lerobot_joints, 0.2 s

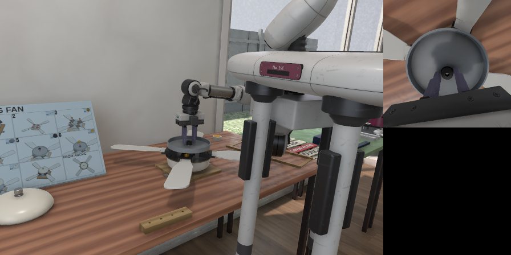R joints 36 102 -70 129 -68 98 -86, 535 181 133, 1 0 -100, 5 -100 0, 32. Torso joints 507. Base. Camera -510 637 490, 88 -39 -25, -40 -92 4
{"j1.pos": 35.5, "j2.pos": 102.2, "j3.pos": -69.7, "j4.pos": 128.7, "j5.pos": -68.0, "j6.pos": 97.6, "j7.pos": -86.1, "grip.pos": 29, "t1.pos": 506.7, "forward.pos": 0.0, "left.pos": 0.0, "turn_left.pos": 0.0}

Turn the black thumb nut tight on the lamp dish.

{"j1.pos": 35.0, "j2.pos": 101.7, "j3.pos": -69.4, "j4.pos": 128.3, "j5.pos": -68.0, "j6.pos": 98.6, "j7.pos": -116.4, "grip.pos": 29, "t1.pos": 505.5, "forward.pos": -0.1, "left.pos": 0.0, "turn_left.pos": 0.0}
